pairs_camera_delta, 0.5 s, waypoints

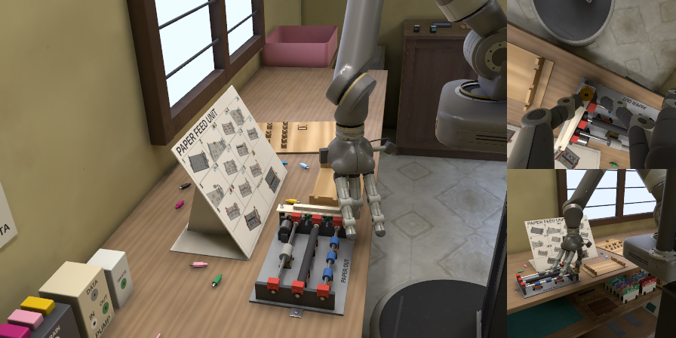R 215 88 1113, 6 90 43, 12 43 -90, 32, tips 0 -29 176, 30 124 157, 0 26 178, -30 124 157. Base. Camera 686, -6 -88 -46

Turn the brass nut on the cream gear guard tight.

position x=+16 y=-14 z=+25 rotation rx=+0.0 ry=-0.1 rz=+0.3 grip=-4 thumb thumb_x=+0 thumb_y=+2 thumb_z=-1 index index_x=+0 index_y=+0 index_z=+0 middle middle_x=+0 middle_y=-1 middle_z=+0 ring ring_x=+0 ring_y=+0 ring_z=+0
